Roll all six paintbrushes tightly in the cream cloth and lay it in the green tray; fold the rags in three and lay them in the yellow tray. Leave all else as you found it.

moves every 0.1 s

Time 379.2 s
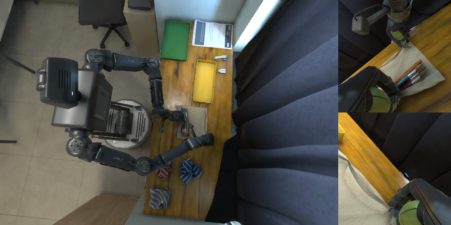C579 R563785264512599503596488523000t516544622i521557625m504553624r487551622l472554609e467721226 L517784291513599497401513509000t515453621i521445625m504446625r487450622l472448609e472738371

L505494500
L505494500500501499500
L506495500500502499500
L507495500500502500500
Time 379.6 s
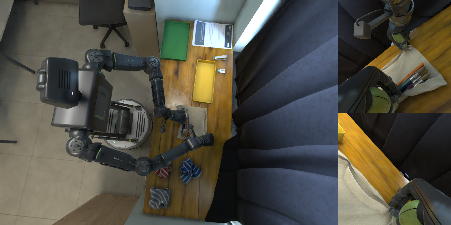C579 R563785265512599503596488523000t516544622i521557625m504553624r487551622l472554609e467721226 L519782291514599497402514512000t515453621i521445625m504446625r487450622l472448609e473737371

L507495501500503501500
L506496501500503502500
L507497501500503502500
L507497500500503502500
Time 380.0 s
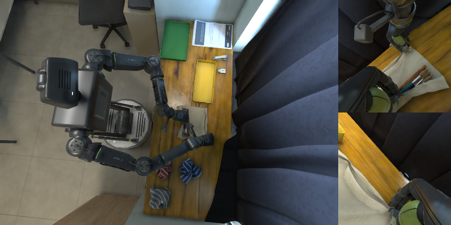C579 R563785265512599503596488523000t516544622i521557625m504553624r487551622l472554609e467721226 L523781291511599496402511516000t515453621i521445625m504446625r487450622l472448609e473735372

L507497500500503501500e503493500
L507497501500503501500
L507498501500503502500
L507498501500503502500
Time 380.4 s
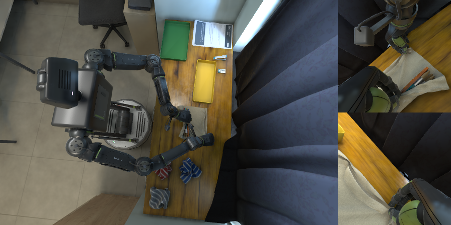C579 R563785264512599503596488523000t516544622i521557625m504553624r487551622l472554609e467720226 L526780291509600496402509520000t515453621i521445625m504446625r487450622l472448609e474733372

L507498500500503502500
L507498500500503503500
L507499500500504503500
L507499501500504503500
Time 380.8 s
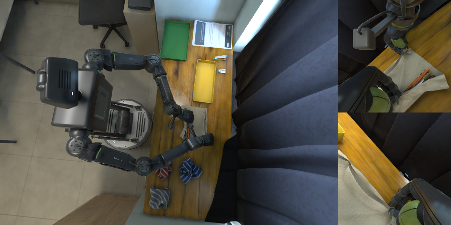C579 R563785264512599503596488523000t516544622i521557625m504553624r487551622l472554609e467720226 L529780291504600496403505525000t515453621i521445625m504446625r487450622l472448609e475731371

L507499501500503503500
L507499500500503502500
L506499500500503502500
L504499500
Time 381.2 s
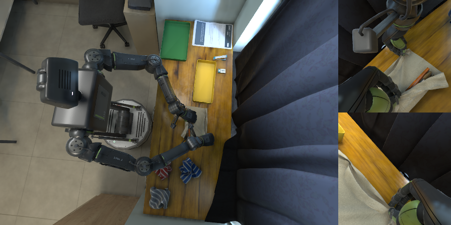C579 R563785265512599503596488523000t516544622i521557625m504553624r487551622l472554609e467720226 L532780291500600496405501530000t515453621i521445625m504446625r487450622l472448609e476730370

L501499500500501501500
hold
hold
hold
hold
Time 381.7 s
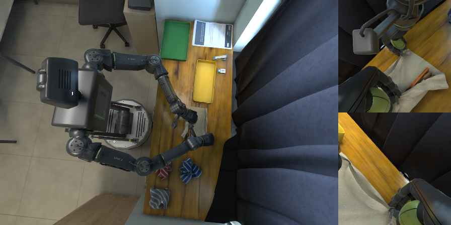C579 R563785265512599503596488523000t516544622i521557625m504553624r487551622l472554609e467720226 L533780291499600496405500531000t515453621i521445625m504446625r487450622l472448609e476730370

L500500501
L502500501
L503501500501499500500
L503501500501499501500
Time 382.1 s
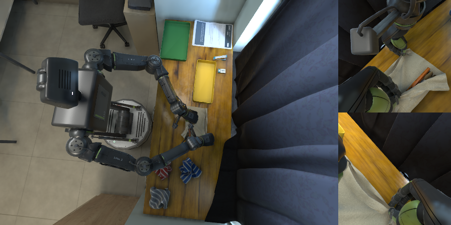C579 R563785265512599503596488523000t516544622i521557625m504553624r487551622l472554609e467720226 L534781291499600497405500530000t515453621i521445625m504446625r487450622l472448609e476730369

L504502500
L504502500500499501500
L503502500
L503502500500499501500
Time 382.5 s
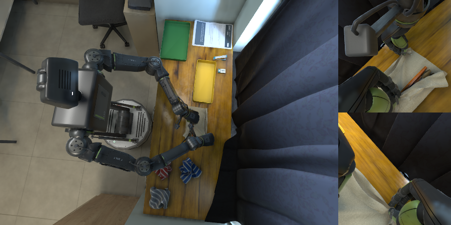C579 R563785264512599503596488523000t516544622i521557625m504553624r487551622l472554609e467720226 L536782291497600497404498529000t515453621i521445625m504446625r487450622l472448609e476730367

L502502501
L501501500500499500500
hold
hold
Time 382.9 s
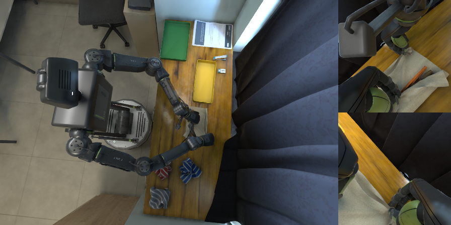C579 R563785265512599503596488523000t516544622i521557625m504553624r487551622l472554609e467720226 L537783290496600497404497528000t515453621i521445625m504446625r487450622l472448609e476730366

L499499501
hold
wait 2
L499499501501500501500
L498499501501500502500t501493497i499507497m500503498r500498500l500498500
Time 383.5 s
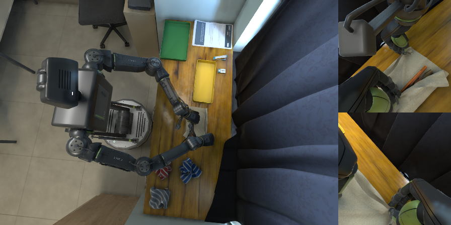C579 R563785264512599503596488523000t516544622i521557625m504553624r487551622l472554609e467720226 L537783291496600498404496528000t515453621i521445625m504446625r487450622l472448609e476730366

L498498500501500502500t500504501i500501499m500499500r500494500l500495500
L497497500501500503500t500513503i500495501m500493501r500490500l500491500
L497497501501500503500t500515503i500495500l500492500
L497498501500500503500t500513502i500494500m500493500r500493500l500493500
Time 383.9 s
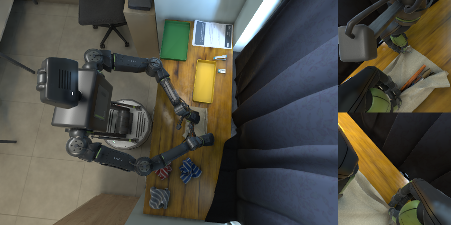C579 R563785264512599503596488523000t516544622i521557625m504553624r487551622l472554609e467720226 L536783291492600499404492528006t515463624i521442625m504441625r487441621l472440609e477729365

L497499501500500503500i500495500m500496500r500495500l500495500
L497498502501500503500t500505500i500495500m500495500r500495500l500494500
L496498502501500503500i500496500r500496500
L497498501501500503500t500505500i500495500m500495500r500495500l501495500
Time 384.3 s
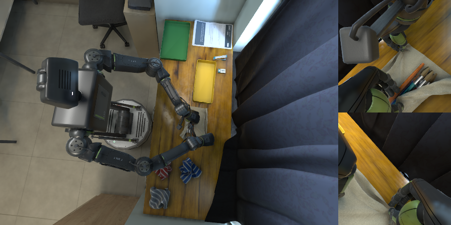C579 R563785264512599503596488523000t516544622i521557625m504553624r487551622l472554609e467720226 L535783291488599500405488528019t515470624i521436625m504436625r487436621l472434609e477729364

L497498501501500503500
L497498501501500503500t500504500i500496500m500496500r500496500l500496500
L497498501501499503500r500498500
hold
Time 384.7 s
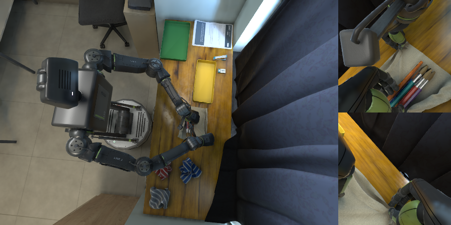C579 R563785264512599503596488523000t516544622i521557625m504553624r487551622l472554609e467720226 L534783292483599502405483527028t515475624i521431625m504431625r487431621l472429609e477728363

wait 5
Rt501511496i499490497
Rt501507498i499492498m500499500
Rt501506498i499493498
R500498501t500502499i500496498m500501500r500502500l500502500
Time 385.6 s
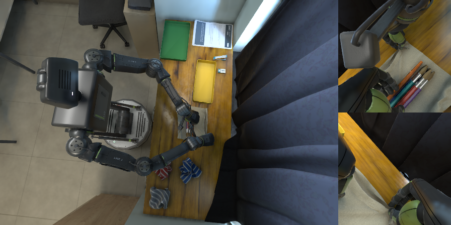C579 R563785264512599503596488523000t516544623i521556626m504553624r487551622l472554609e467720226 L534782291482598502405482527030t515476624i521430625m504430625r487430621l472428609e477728363

Rt500493501i500502500m500506501r500508500l500506500
R500498501t500488502i500506500m500509501r500507499l500509500
R500499500t500487502i500507500m500508501r500508500l500508500
R500499501i500506500m500506500r500507500l500507500
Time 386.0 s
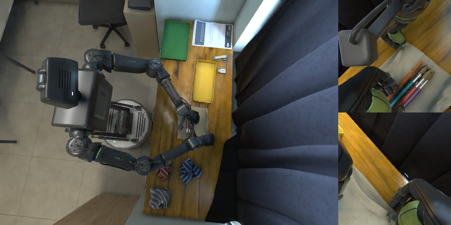C579 R564785265512599503596488523013t515534624i521561625m504561625r487559621l472562609e468721227 L534782291482598502405482527030t515476624i521430625m504430625r487430621l472428609e477728363

Rl500505500
R499498501r500503500
hold
hold
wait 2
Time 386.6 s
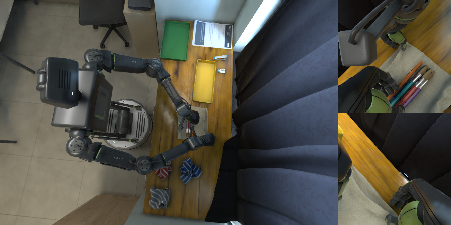C579 R564785265512599503596488523020t515530625i521564625m504565625r487564621l472567609e468721228 L534782291482598502405482527030t515476624i521430625m504430625r487430621l472428609e477728363

R497494500t500499500i500501500r500501500l500501500 L498496505500501499500r500499500
R496490500t500498500i500502500m500502500r500502500l500502500 L496493509499502498500t500502500i500498500m500498500r500498500l500498500
R495484500 L495489514499502496500e500496520
R493481501t500497500i500503500m500503500r500503500l500503500 L493487517498502495500t500503500i500497500m500497500r500498500l500497500e499495526
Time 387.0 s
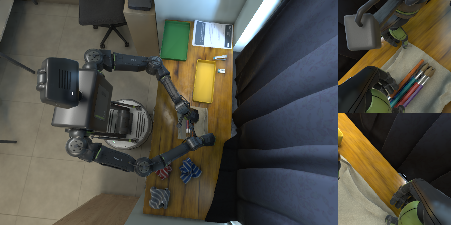C579 R564783265512599503596487523022t515529625i521565625m504565625r487566621l472568609e467718225 L533781294484599501405484529032t515477624i521429625m504429625r487429622l472427609e477727368

R485480501500499501500 L490487519498502495500r500498500
R477482502500499502500t500497500i500502500m500502500r500503500l500502500 L487490518498502496500
R471488503500498503500 L488493514499502497500
R468493505500497503500t500498500i500502500m500502500r500502500l500502500 L489496511499502497500t500501500r500499500
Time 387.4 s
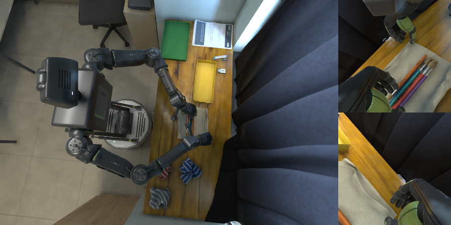C579 R557775265511599503596489524028t515526625i521568625m504568625r487569621l472571609e465714216 L529776301491600499405492532036t515479624i521427625m504427625r487427622l472425609e475727380

R466497505500497504500 L489498509499502498500
R466497505500497504500t500498500i500502500m500502500r500501500l500502500 L489499508499501498500i500499500m500499500l500499500
R466497505500497503500r500501500 L488499508499501498500
R466497505500497503500t500498500i500502500m500502500r500502500l500502500 L488499508500501498500t500501500r500499500
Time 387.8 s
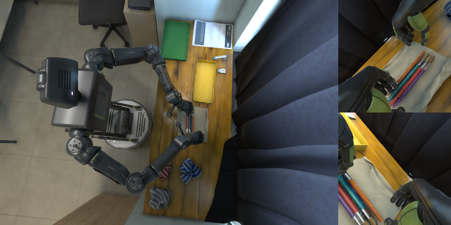C579 R542774267506600503596494529031t515524624i521570625m504570625r487571621l472573609e460712208 L525776305495600498406496534038t515479624i521427625m504427625r487426622l472424609e473728386

R466497505500497504500 L489500508500502498500
R466497505500498504500t500498500l500502500 L490501507l500499500
R467502505500498503500i500501500r500501500 L490504507499501499500
R470508505500498503500 L489506507499501498500
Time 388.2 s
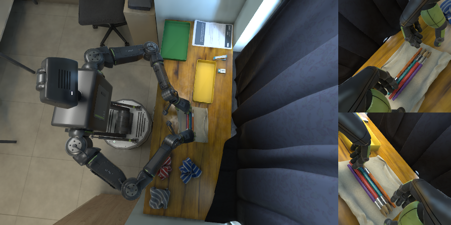C579 R528773269501600503595498532035t515522624i521572625m504572625r487572621l472574609e455711201 L520776308497600498407498536039t514480624i521426625m504426626r487425622l472424609e470729391

R477514505 L490511505
R485516504500499501500 L493513503
R490515503 L496512501
R494510502 L498508501
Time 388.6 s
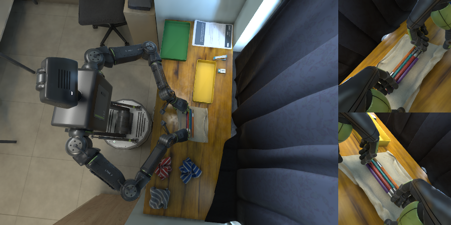C579 R519780271499600503594500534036t515521624i521572625m504572625r487573621l472575609e454714200 L517781310499600497407500536039t514480624i521426625m504426626r487425622l472423609e468732393

R497504501 L498504500
R498501500
hold
hold
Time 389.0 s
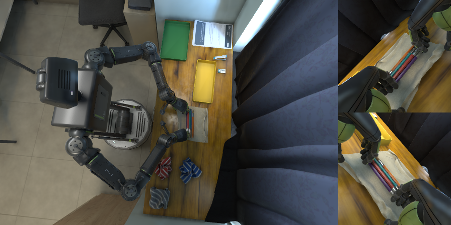C579 R518782271499600503594500534036t515521624i521572625m504572625r487573621l472575609e453715200 L517783310499600497407500536039t515480624i521426625m504426626r487425622l472423609e468733393

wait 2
Lt501499500m500501500r500501500l501501500
R500500501 L500500500i500501500
R500501501 L501501500t501500500i500500501r500503500l500503500
R500503500e502499502 L501503500t500495500i500502500m500502500
R500504500 L501504500t500496500i500504500m500504500r500504500l500504500
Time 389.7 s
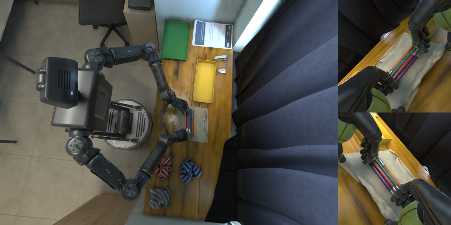C579 R519783271499600503594500534036t515521624i521572625m504572625r487573621l472575609e454715200 L517784309499600497407500536035t515477624i521427626m504428625r487428622l472426609e468733393

R500504500 L501505500t500495499m500502499
R499505501 L500504500t500499500i500503500m500502500
R499505501 L500504499t500495499i500502499m500502499
R499504500 L500505500t500501500i500501500m501500500
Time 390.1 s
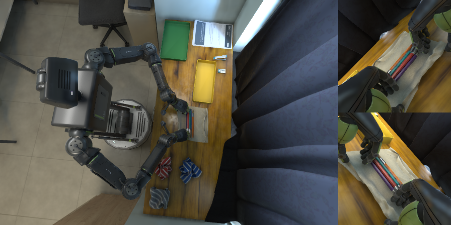C579 R519786271499600503594500534036t515521624i521572625m504572625r487573621l472575609e454716201 L518786309499600497407500536028t515474624i521431625m504431625r487430622l473428609e467734392

R499504500 L500505500m501500500
R499504500 L499504500m500500501
R499503500 L499503500
R499501500 Lt500500501
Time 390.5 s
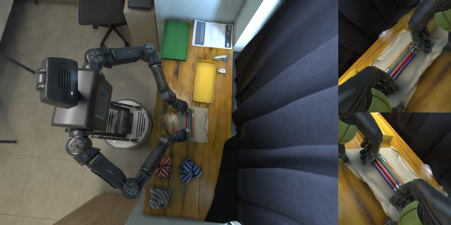C579 R519788271499600503594500534036t515521624i521572625m504572625r487573621l472575609e454717201 L518789309499600497407500536029t515475624i521431625m504431626r487430622l473428609e467735392

hold
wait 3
R500500500 L499500500
R500502500 L499502500
R499503501 L499503500
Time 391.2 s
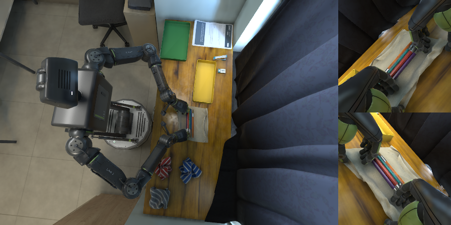C579 R519788271499600503594500534036t515521624i521572625m504572625r487573621l472575609e454718201 L518789309499600497407500536029t515475625i521431625m504431626r487430622l473428609e467736392

R499502501 L499503500
R498503501 L499503501
R498503500500500500500
Rm501501501
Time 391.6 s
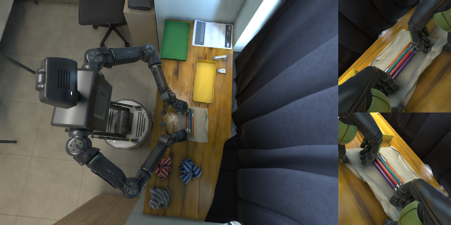C579 R519788271499600503594499534035t515521624i521572625m504571625r487573621l472575609e454718201 L518789309499600497407500536029t515475625i521431625m504431626r487430622l473428609e467736391

R499503500 Lt500501500
Ri500499500 L499504501m500499500
Rm500502501
Rt500501500 Lm500499500
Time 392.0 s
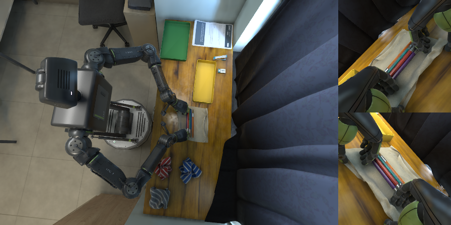C579 R519788271499600503594499534035t515521624i521572625m504571625r487573621l472575609e454718202 L518789309499600497407500536029t515476624i521431625m504431625r487430622l473428609e467736391

L499503501
Rt500503500i500498500m500500501r500498500l500498500 Lt500498500i500501500m500501500r500502500l500502500
Rt500504500r500494500l500494500 Lt500496500i500502500r500506500l500506500
R499503501t501509498i500496499m500499500r500494500 L500503501t501491498i500504499m500502499
R500503501t501511498i500495499m500497500r500495500l500495500 L501503500501500501500t501487497i500506498m500503499r500505500l500505500
